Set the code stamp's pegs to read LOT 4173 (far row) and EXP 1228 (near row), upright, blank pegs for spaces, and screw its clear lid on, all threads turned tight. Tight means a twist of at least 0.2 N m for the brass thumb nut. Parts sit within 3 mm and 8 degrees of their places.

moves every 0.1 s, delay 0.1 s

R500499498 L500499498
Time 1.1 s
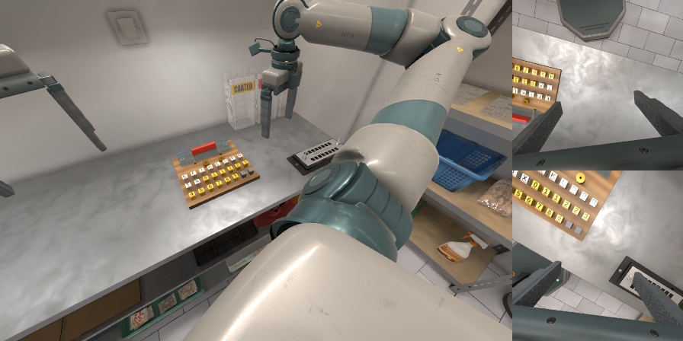C548 R519579371500600500560500580128e601524357 L410558304500600500440500420128e374510230 E447547

B500498497
B499493489
B497487478
R503500501 B496480467
B495473456
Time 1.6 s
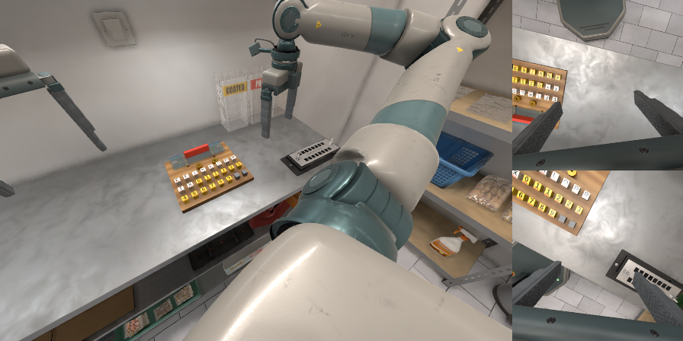C548 R519579371500600500560500580128e602524357 L411558304500600500440500420128e375510230 E447547

B493468447
B491464440
B491460433
B490457427
B489455423
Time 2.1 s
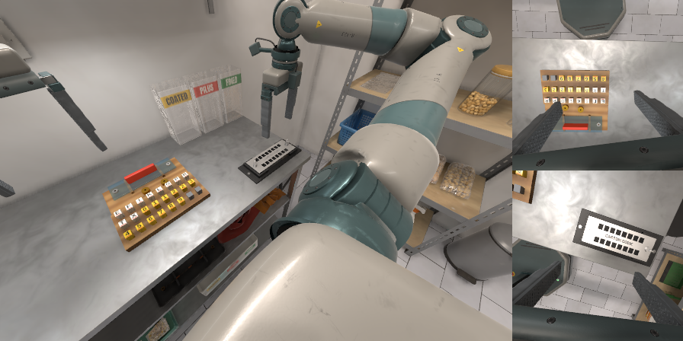C548 R519579371500600500560500580128e602524357 L411558304500600500440500420128e375509230 E447547

B488453422
B489453422
B489454423
B489456425
B490459430
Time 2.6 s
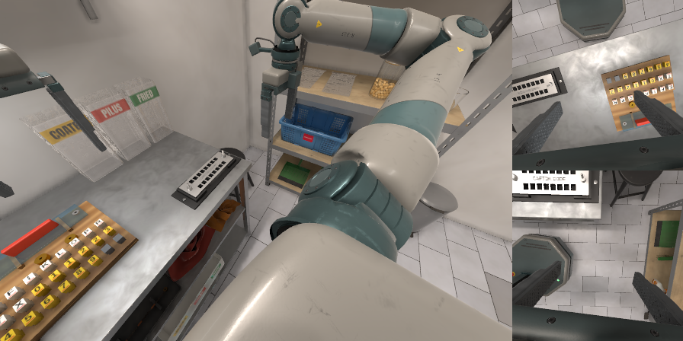C548 R519579371500600500560500580128e602524356 L410558304500600499440500420128e374509229 E447547

B491463437
B493467445
B494472453
B496478463
B497484474
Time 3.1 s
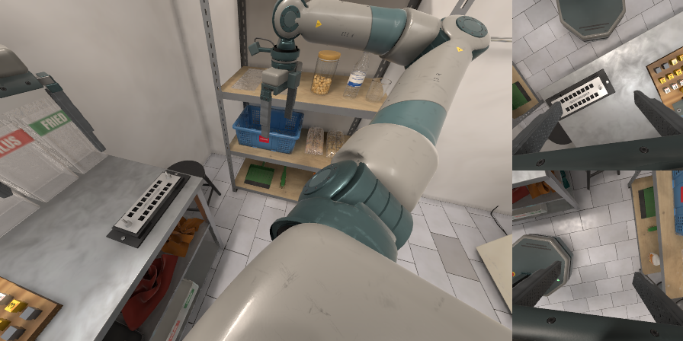C548 R518579371500600500560500580128e598524357 L410558304500600499440499420128e372510226 E447547

B498491485
hold
hold
hold
hold
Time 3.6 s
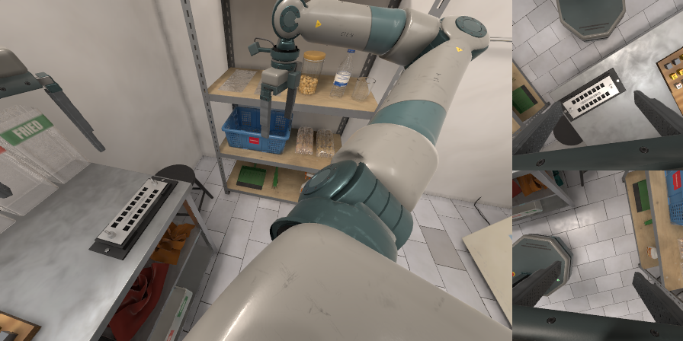C548 R518579371500600500560500580128e601524357 L410558304500600500440500420128e374510230 E447547

hold
hold
hold
hold
hold
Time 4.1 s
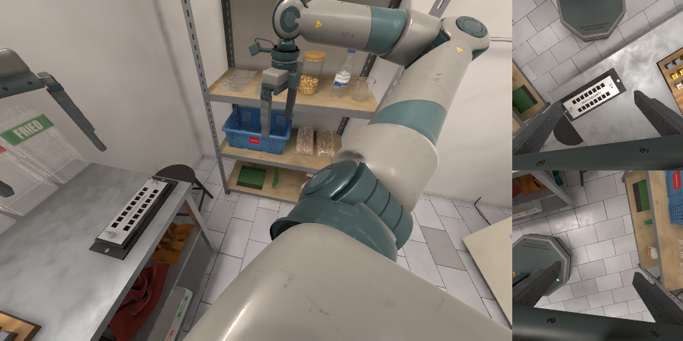C548 R519579371500600500560500580128e601524357 L410558304500600500440500420128e374510230 E447547

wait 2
E504500
E521498
E549496
E581493
E611491
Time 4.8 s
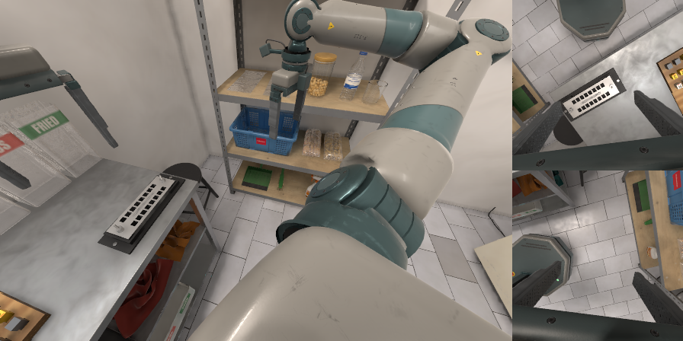C547 R535579368500600500569500572128e616524344 L420558314500600500431500428128e375510244 E454547

E635489
E649488
E654488
E648488
E632490
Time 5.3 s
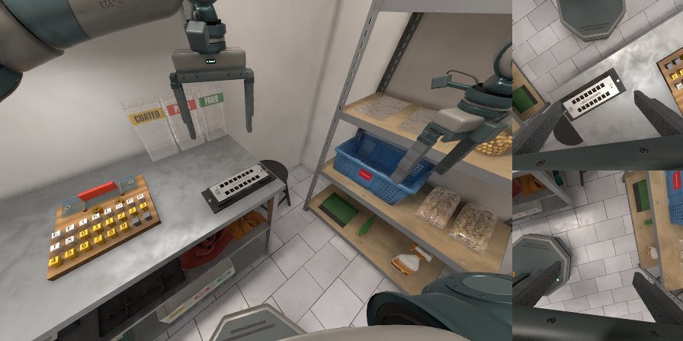C544 R620581307500600500600500506128e663525235 L499559346500600500400500494128e419511325 E496543

E606492
E574494
hold
hold
hold
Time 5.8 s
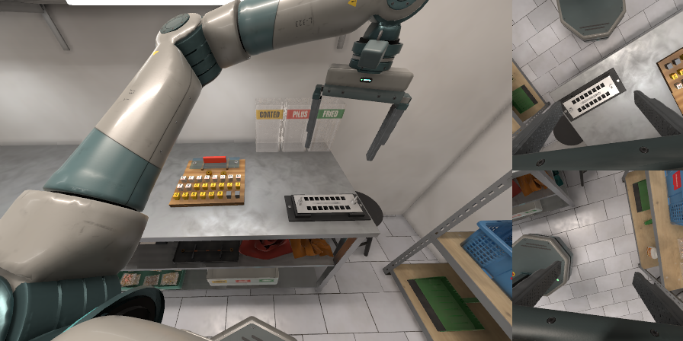C541 R643581244500600500592500460128e648526160 L552560333500600500408500540128e471512351 E523541

hold
hold
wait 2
L488504505500491500460
L477509512500481500460
L459517523500471500460
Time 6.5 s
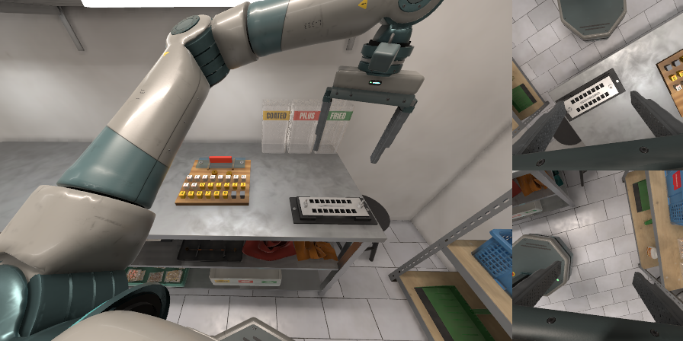C541 R643582242500600500591500459128e647526158 L552561334500600500407500537101e472512352 E524541

L445523531500465500460
L435528536500460500460e432514513
L431530538500457500478e427516510
L430531539500454500500e426515505
L430531539500453500500
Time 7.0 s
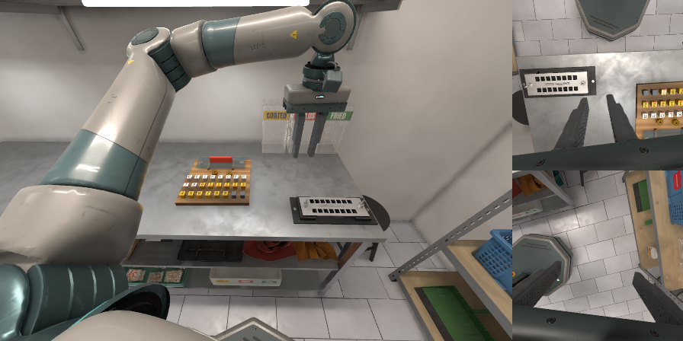C541 R643581242500600500591500459128e647526158 L527573348500600500402500479033e443518357 E524541

L430531539500452500500
L430531539500451500500
L430532539500451500500e435522491
L429532539500452500500e437521487
L430532539500454500500e441522485
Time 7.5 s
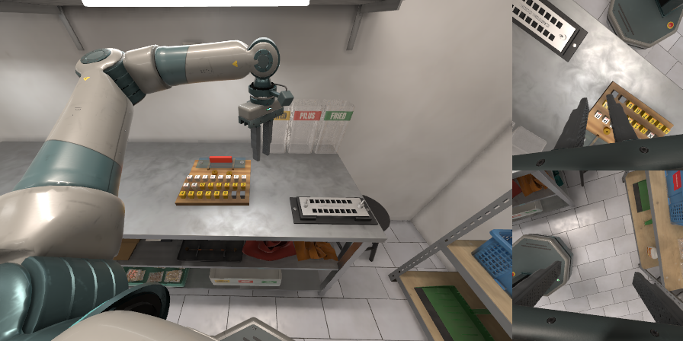C541 R643581242500600500591500459128e647526158 L502584363500600500433500426033e420524356 E524541

L430532539500456501500e443523483
L431535538500460501500e450524483
L433538537501463501500e454524482
L437545535501471500500
L443548531501479500500
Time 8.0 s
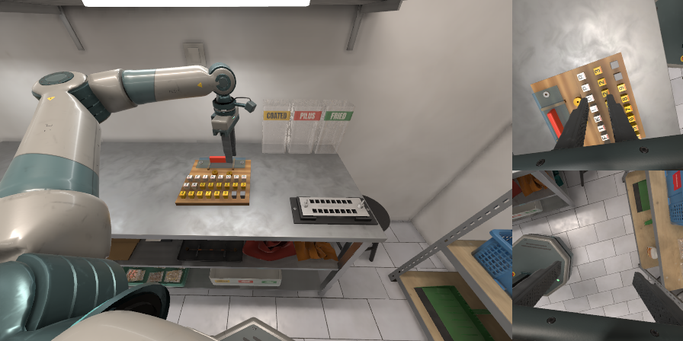C541 R643581242500600500591500459128e648527158 L473601380500600500489500401033e394536348 E524541

L457547523501488500500
L472541514501494501500
L486527507
hold
hold
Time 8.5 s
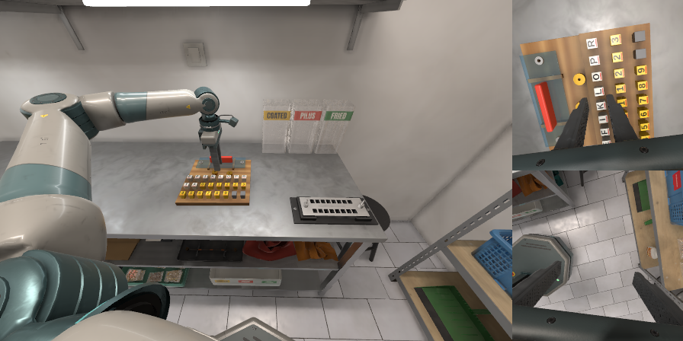C541 R643581242500600500591500459128e648527158 L461616387500600500500500400033e387544345 E524541

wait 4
L499499499
hold
hold
L501505498
L502511497
L503518496
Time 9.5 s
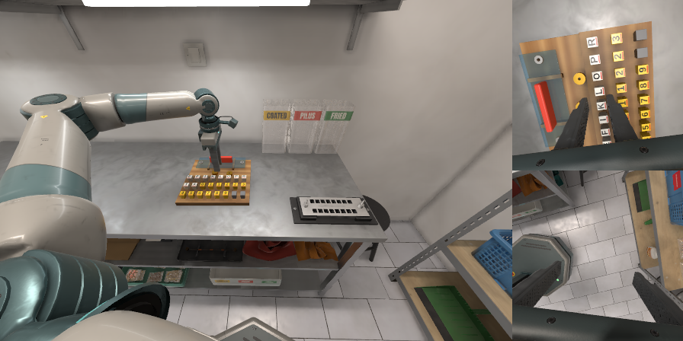C541 R643581242500600500591500459128e648527158 L461617387500600500500500400033e387544345 E524541

L504521496499501499500
L504523497
L503524497e504505503
L501523498500500500500e502505502
L500520499
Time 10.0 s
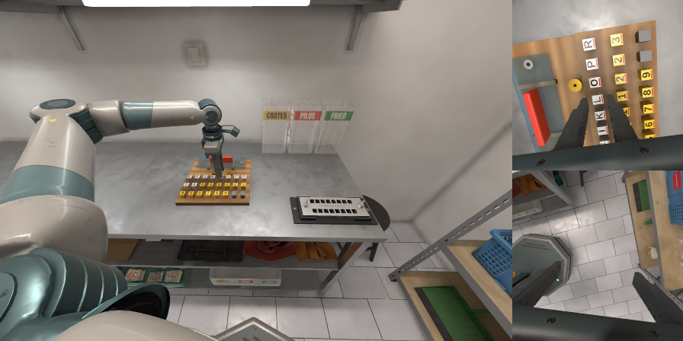C541 R643581242500600500591500459128e648527158 L463625386500600499499499400033e388547346 E524541

L500513499
hold
hold
L499500499501500500467
hold
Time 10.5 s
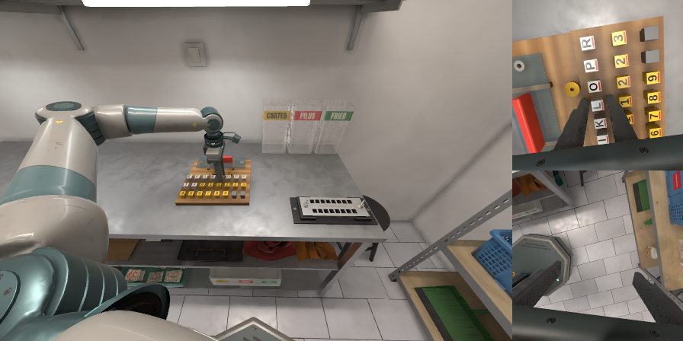C541 R643581242500600500591500459128e648527158 L463630386500600499499499400033e389548346 E524541

hold
hold
hold
hold
L500487499
L502474499
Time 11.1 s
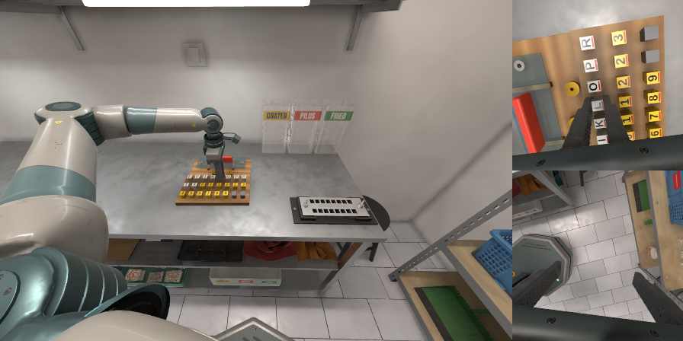C541 R643581242500600500591500459128e648527158 L463630385500600500499500400020e389548346 E524541

L514457495
L529449489
L549454483e533476517
L564467477e547478523
L575481474e557481526
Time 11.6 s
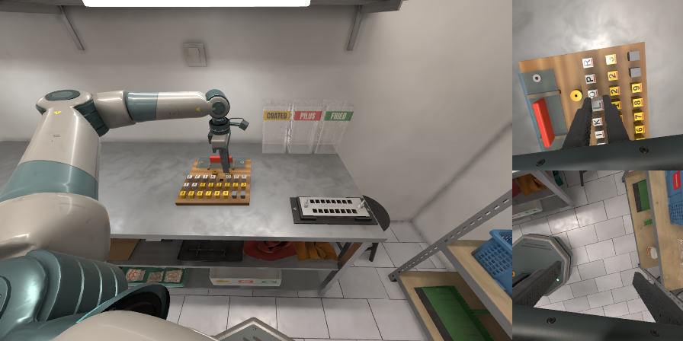C541 R643581242500600500591500459128e648527158 L476613381500600500499500400020e397541350 E524541

L579490473
L580496471499501499500
L580498471
L580499471e575495518
L581499472e576492513
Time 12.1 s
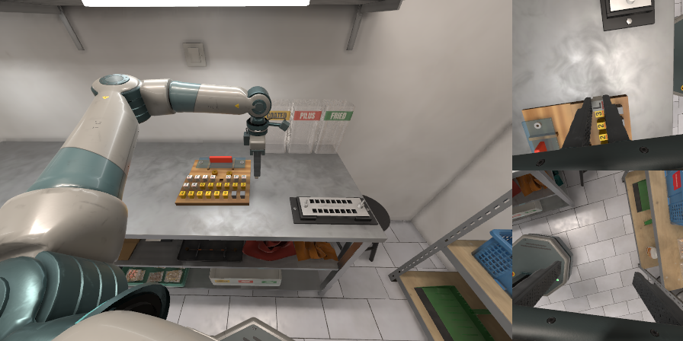C541 R643581242500600500591500459128e647527158 L508611370499600500499500400020e424536360 E524541

L581500471
L580500472
L580499472
L576499473
L565499476
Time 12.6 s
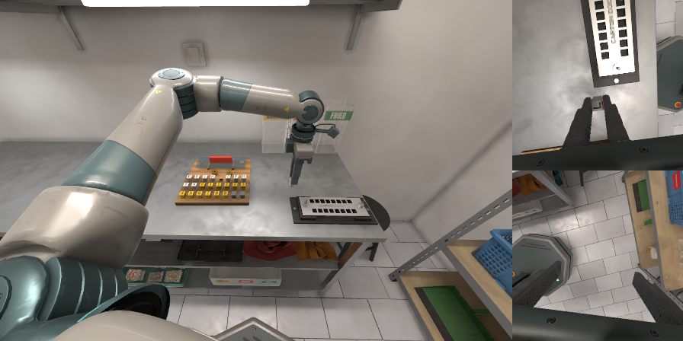C541 R643581242500600500591500459128e647526158 L541611359499600499499499400020e457534361 E524541

L550499481
L530499488
hold
hold
hold
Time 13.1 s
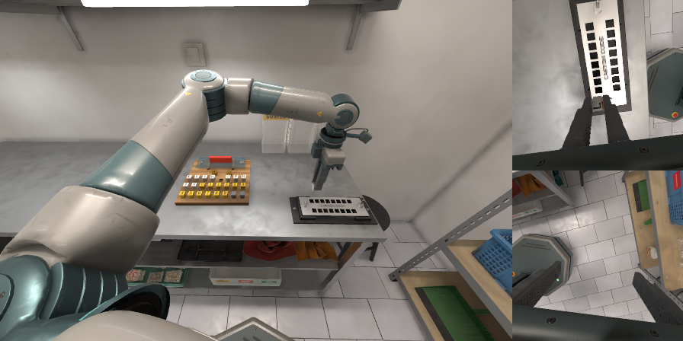C541 R643581242500600500591500459128e647526158 L554611354500600500499500400020e469535360 E524541

hold
hold
L500506499
L500513498
L500522498500501500500
L499526498
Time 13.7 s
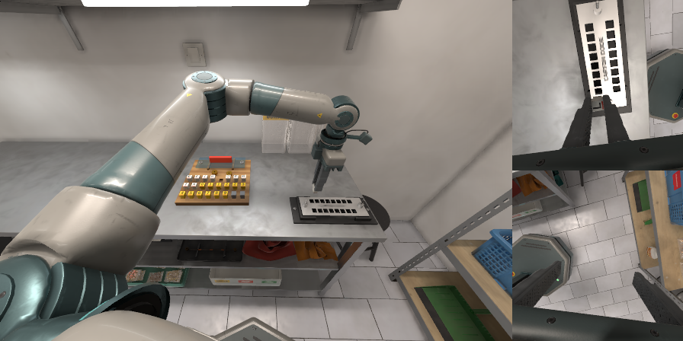C541 R643581242500600500591500459128e647526158 L555612354500600500499500400020e470536360 E524541

L499526498
L499523499
L499515499e504506500
Le502503500
hold
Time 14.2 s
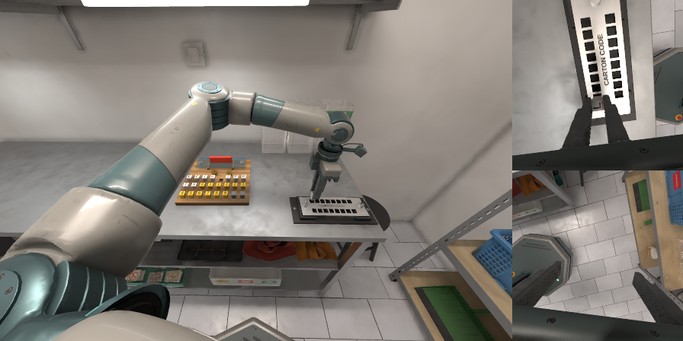C541 R643581242500600500591500459128e647526158 L555623354500600500498500400020e471541360 E524541

hold
hold
L499500500
L499501500
L499503500501500500500
L498505499
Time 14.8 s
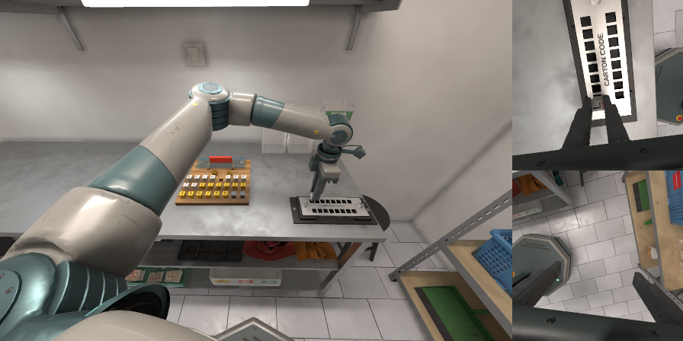C541 R643581242500600500591500459128e647526158 L555624354500600500498500400020e471542360 E524541

L498506499
L498507499
L499507500
L499507500
L499506500
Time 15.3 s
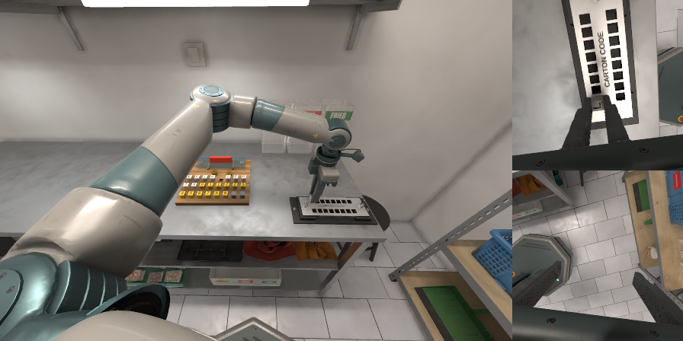C541 R643581242500600500591500459128e647526158 L555627354500600500498500400020e471544361 E524541

L499506499
L499506499
L499507499500500500513
hold
hold
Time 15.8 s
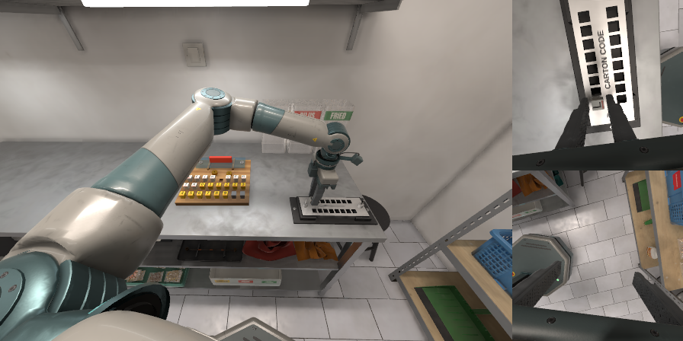C541 R643581242500600500591500459128e647526158 L555630354500600500498500400033e471545361 E524541

hold
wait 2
L498488500
L496476501
L483463506
L467458511
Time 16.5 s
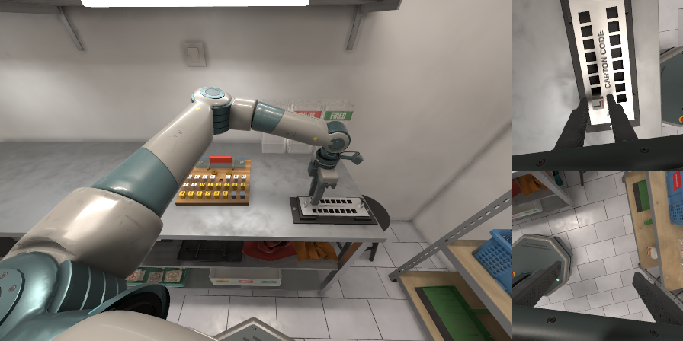C541 R643581242500600500591500459128e647526158 L554626354500600500498500400033e470542361 E524541

L448466518
L435478523e436488505
L427490526499499500500e431494503
L424496528e430499500
L423499528e429501496
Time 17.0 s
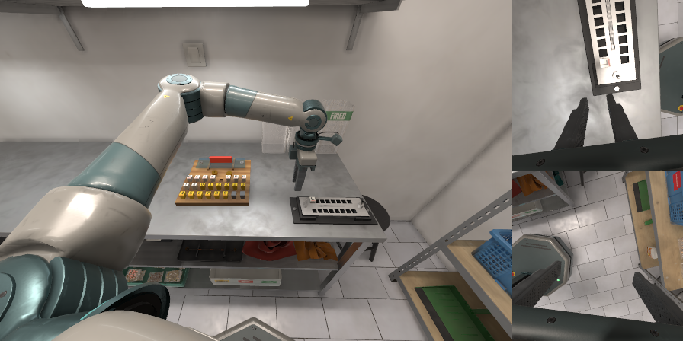C541 R643581242500600500591500459128e647527158 L532615362501600500498500400033e444537362 E524541

L423499528
L423499528500499501500
L423500528
L423503528
L423506527e438508480
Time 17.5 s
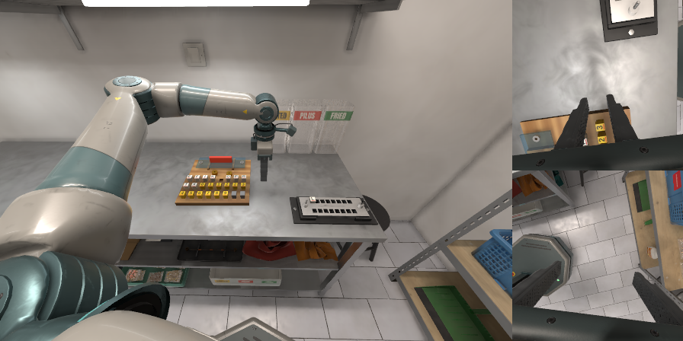C541 R643581242500600500591500459128e647527158 L502615374500600500499500400033e415539358 E524541

L425511527
L430515525
L445521520
L462523513
L479518507
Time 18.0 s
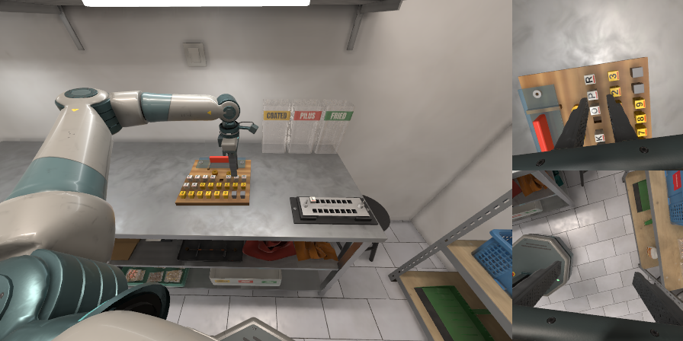C541 R643581242500600500591500459128e648527158 L475621385500600500499500400033e397544350 E524541

hold
hold
hold
hold
L500505499
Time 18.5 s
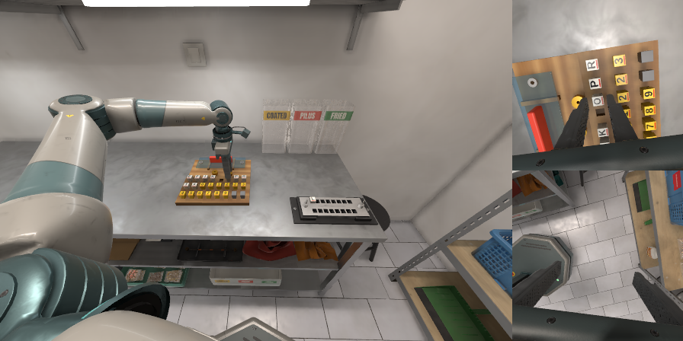C541 R643581242500600500591500459128e648527158 L471625386500600500499500400033e395546350 E524541

L500510499
L500515499
L499515499
L499511499
hold
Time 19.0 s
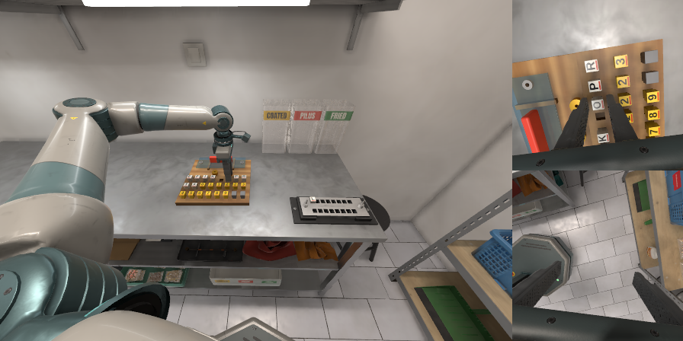C541 R643581242500600500591500459128e648527158 L471630386500600500499500400033e395548350 E524541

hold
L499500499500500499467
hold
hold
hold
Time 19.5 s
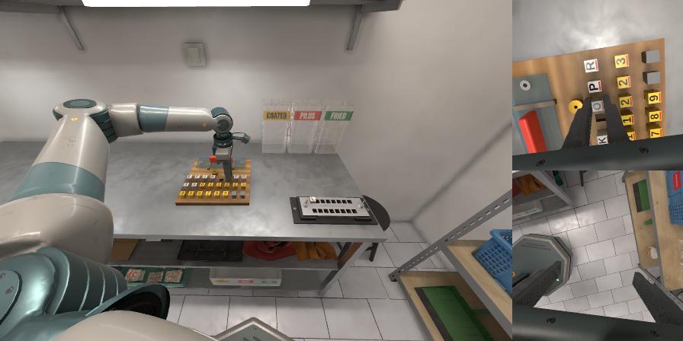C541 R643581242500600500591500459128e648527158 L471630386500600500499500400020e395548350 E524541

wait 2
L500488500
L502475499e502487500
L512459495
L526450490
L545455483
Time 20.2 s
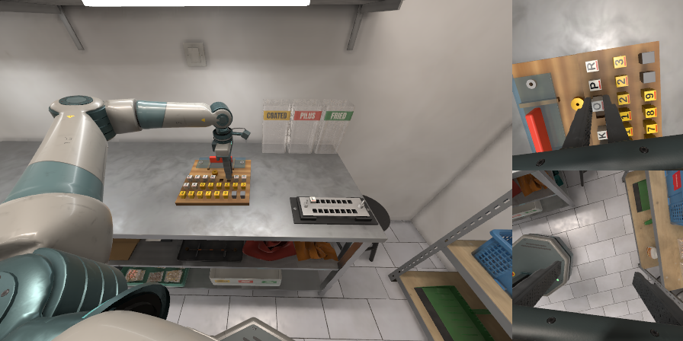C541 R643581242500600500591500459128e648527158 L472624385501600500499500400020e395545350 E524541

L560466478500500501500
L570480473e558483522
L575489472e564485521
L577495471e568489519
L577498471e570493516
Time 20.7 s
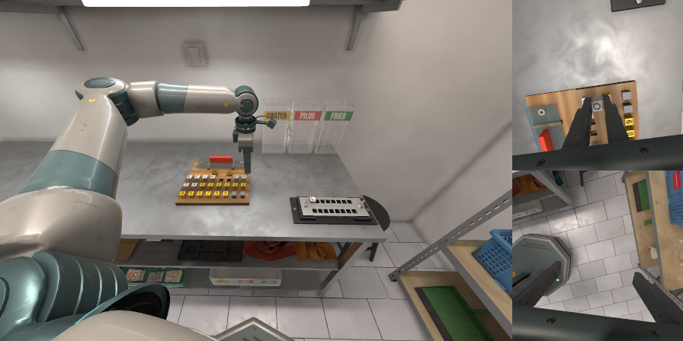C541 R643581242500600500591500459128e648527158 L499611376499600500499500400020e419536358 E524541

L577499471e572495513
L577499470500501499500e574496509
L577499471e575497505
L577500471
L577503471
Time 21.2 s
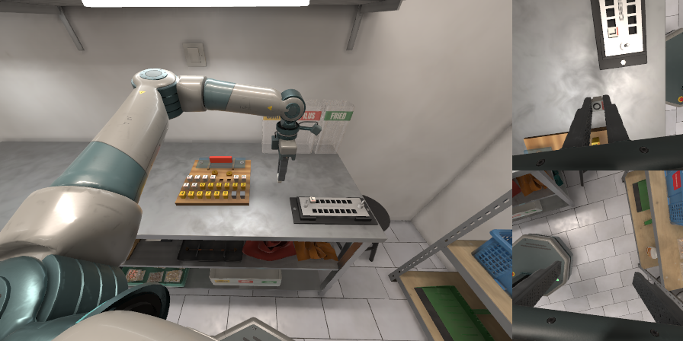C541 R643582242500600500591500459128e647527158 L530611364499600500499500400020e449534362 E524541

L575507472
L565518475
L552527480
L532531487
L515527494
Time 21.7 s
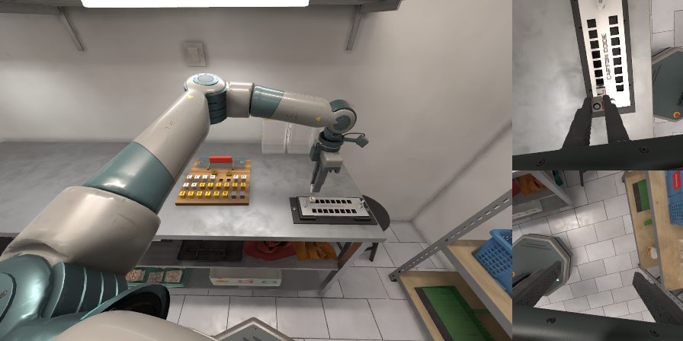C541 R643582242500600500591500459128e647527158 L556616355499600500498500400020e471538360 E524541

L504518497
hold
hold
hold
hold
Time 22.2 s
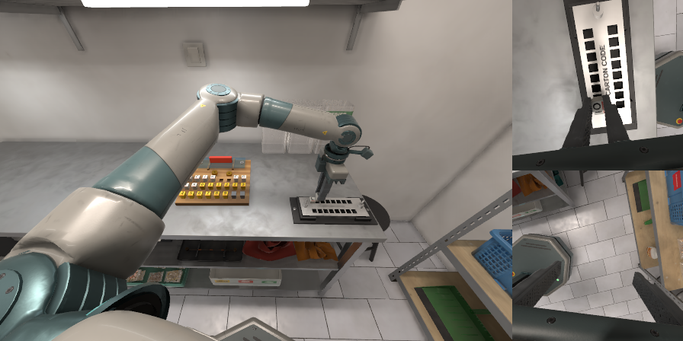C541 R643582242500600500591500459128e647527158 L560624353500600500498500400020e476542359 E524541

hold
L499500500
L499502500500501500500
L499504500
L499505500
L499506500
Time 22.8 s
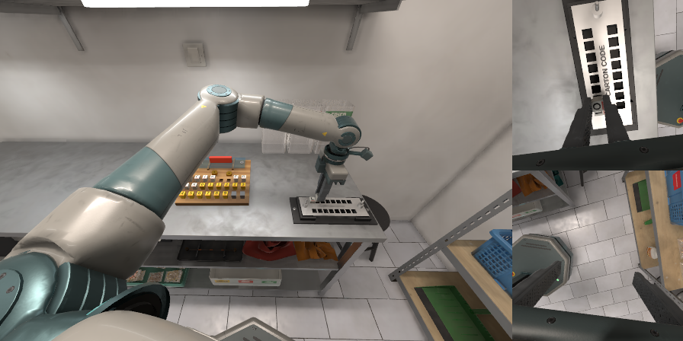C541 R643582242500600500591500459128e647527158 L560625354500600500498500400020e476543359 E524541

L499506500
L499507500
L499507500
L499507499
L499507499
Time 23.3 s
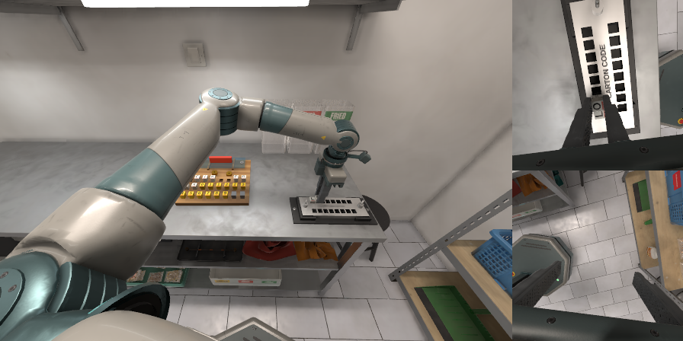C541 R643582242500600500591500459128e647527158 L560628354500600500498500400020e476545359 E524541

L498507499500500500513
hold
L498503500
hold
L499500500
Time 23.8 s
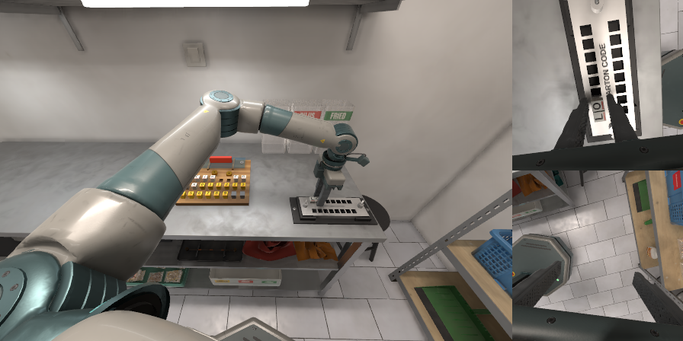C541 R643582242500600500591500459128e647527158 L560630354500600500498500400033e476546359 E524541

hold
hold
L499487499e499491499
L496475499e497483499
L481462502
L463457505
